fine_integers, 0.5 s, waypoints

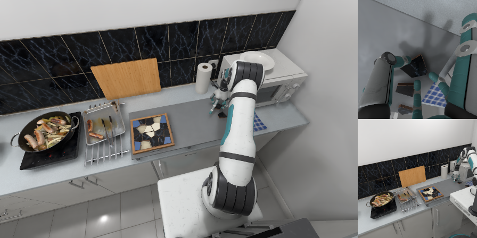R 645 -290 86, 0 0 -100, -57 -82 0, 57, tips 0 -36 147, 113 -36 129, 22 30 147, -21 30 147, -113 -36 129. Base. Camera 15 167 898, 57 -14 -81, -24 -97 0
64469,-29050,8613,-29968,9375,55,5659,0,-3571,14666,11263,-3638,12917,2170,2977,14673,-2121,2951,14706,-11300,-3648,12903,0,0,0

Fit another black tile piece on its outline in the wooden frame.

64390,-29046,8098,-29966,9380,43,2470,0,-2180,14472,10963,-3538,13117,1414,1836,14507,-1223,1656,14525,-11100,-3548,13103,3,11,0
